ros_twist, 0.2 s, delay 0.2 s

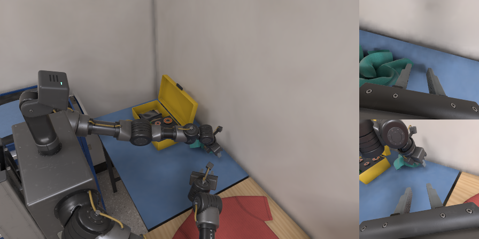R 604 -116 125, 65 58 -50, 69 -73 5, 35. L 785 29 22, 46 1 -89, 3 -100 0, 37. Base. Camera 88 -672 1072, 41 64 -65, 85 -52 3

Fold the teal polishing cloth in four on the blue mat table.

right_twist: {linear: {x: 0.000, y: 0.000, z: 0.000}, angular: {x: 0.00, y: 0.00, z: 0.00}}
right_gripper: {position: 0.035}
left_twist: {linear: {x: -0.001, y: 0.008, z: 0.019}, angular: {x: 0.00, y: 0.00, z: 0.00}}
left_gripper: {position: 0.037}
cmd_vel: {linear: {x: 0.000, y: 0.000}, angular: {z: 0.00}}
